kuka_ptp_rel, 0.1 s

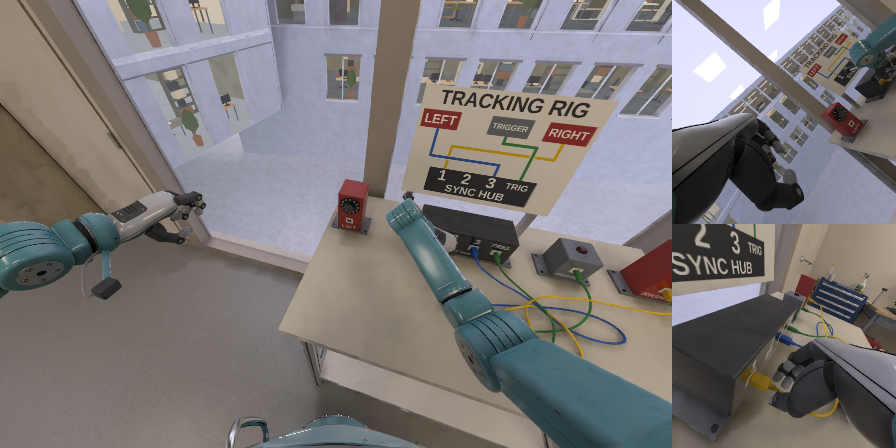R joints 38 3 -23 69 -27 -106 126, 549 -282 57, 34 -11 -93, -31 -95 0, 15, tips 14 33 124, 24 62 125, 6 63 125. L joints -6 81 -4 125 57 -13 13, 467 291 253, 52 -24 -82, -66 50 -56, 16, tips 17 -25 107, 17 -68 108, 6 -43 74. Torso joints 398. Base. Head 0 46. Camera 121 0 605, 70 0 -72, 0 -100 0

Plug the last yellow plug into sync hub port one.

R: PTP_REL {A1 -0.06, A2 0.04, A3 0.00, A4 0.40, A5 -0.03, A6 -0.27, A7 -0.14}
R: GRIP(32.7)
R: SET_thumb({thumb_x 0.3, thumb_y 2.0, thumb_z -0.5})
R: SET_index({index_x -0.4, index_y -1.3, index_z -0.4})
R: SET_middle({middle_x -0.6, middle_y -2.1, middle_z -0.6})
L: PTP_REL {A1 -0.47, A2 0.05, A3 0.45, A4 0.09, A5 -0.12, A6 0.05, A7 0.13}
L: GRIP(16.2)
